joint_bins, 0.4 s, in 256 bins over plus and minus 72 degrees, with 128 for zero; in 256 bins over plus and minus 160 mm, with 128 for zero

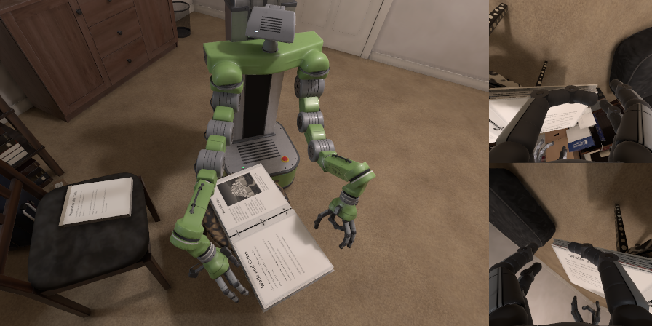R joints 25 71 10 26 73 -112 -167, 765 -350 514, 43 45 -78, -88 3 -47, 46, tips 18 -58 147, 18 5 145, -18 58 147, -18 -58 147. L joints -9 42 31 57 65 -133 -98, 705 36 502, 34 -32 -88, 91 34 23, 32, tips 18 69 147, 18 21 107, -18 -54 150, -18 58 147. Torso joints 114. Camera 984 -425 1406, -59 21 -78, 29 95 4

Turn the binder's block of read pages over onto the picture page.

127 120 130 133 127 130 127 93 128 128 128 128 128 128 128 128 128 128 128 128 127 125 124 131 122 135 123 66 128 128 128 128 128 128 128 128 128 128 128 128 128
